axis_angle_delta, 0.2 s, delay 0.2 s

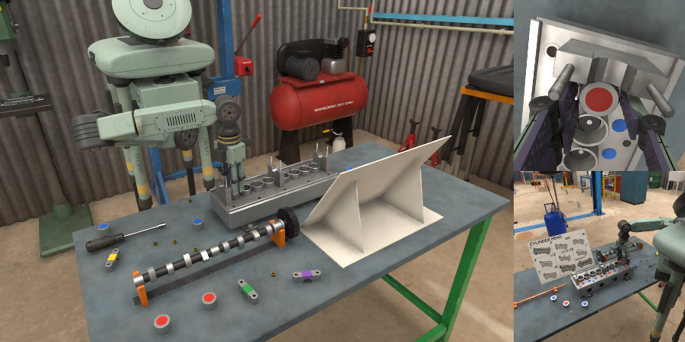R 542 57 117, 0 0 -100, -97 -25 0, 38. Base. Camera 1382 -326 652, -77 43 -47, 50 86 -3

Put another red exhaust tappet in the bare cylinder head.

position: 0.0 0.0 1.0; gripper: 4.9
base: 0.0 0.0 0.0
